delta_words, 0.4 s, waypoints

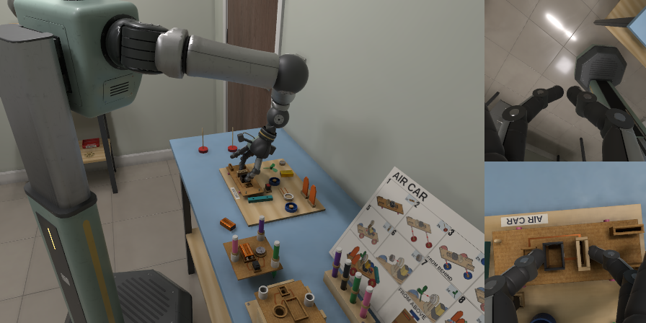R 25 697 1073, -46 88 -15, -32 0 95, 48, tips 0 -33 145, 23 98 134, 0 33 147, -23 102 129. L -556 346 1491, 0 100 0, 80 0 -60, 3, tips 0 11 145, 23 -101 131, 0 -9 146, -23 -101 131. Base. Camera 743, 1 52 86, 100 -2 0

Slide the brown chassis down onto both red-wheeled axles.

R up 32 tipaway 1 ccw 1 close 14t500507498i500503497m500488498r500500500 L right 0 open 1t500500500i500498498m500500500r500498498 B500500500
